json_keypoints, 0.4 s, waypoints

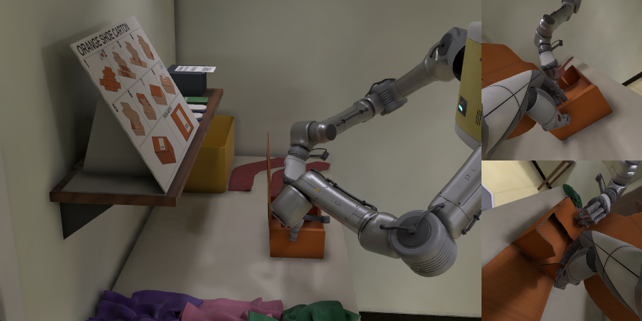R 543 -266 57, 35 -2 -94, 6 100 0, 0, tips 18 40 122, 20 53 123, 7 49 68, -11 47 60. L 535 -54 78, -3 -36 -93, 5 93 -36, 28, tips 15 -29 134, 25 -73 136, 6 -74 136, -11 -73 131. Base. Camera 673 1338 803, 0 -94 -35, -100 -1 1
{"right": {"points": [500.7, -263.9, 169.2, 542.1, -275.9, 56.7, 543.2, -255.9, 56.8], "thumb": [17.9, 39.6, 121.5], "index": [20.0, 53.1, 123.0], "middle": [7.3, 48.8, 67.5], "ring": [-10.9, 47.0, 60.1]}, "left": {"points": [538.1, -11.2, 189.8, 535.9, -31.7, 69.2, 533.4, -76.3, 86.3], "thumb": [15.1, -29.3, 133.9], "index": [25.4, -72.7, 135.5], "middle": [6.5, -74.0, 136.1], "ring": [-10.9, -72.7, 131.1]}, "base": [0.0, 0.0, 0.000]}

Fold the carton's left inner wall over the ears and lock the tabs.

{"right": {"points": [500.7, -264.0, 166.6, 541.6, -275.9, 54.0, 542.7, -255.9, 54.0], "thumb": [18.0, 56.9, 114.7], "index": [23.9, 35.0, 110.6], "middle": [7.3, 48.0, 68.1], "ring": [-10.9, 47.1, 60.2]}, "left": {"points": [525.6, -39.3, 176.3, 536.1, -33.2, 54.7, 533.5, -78.9, 61.0], "thumb": [15.6, -29.3, 133.7], "index": [24.6, -71.1, 135.6], "middle": [6.5, -72.4, 136.1]}, "base": [0.0, 0.1, 0.000]}
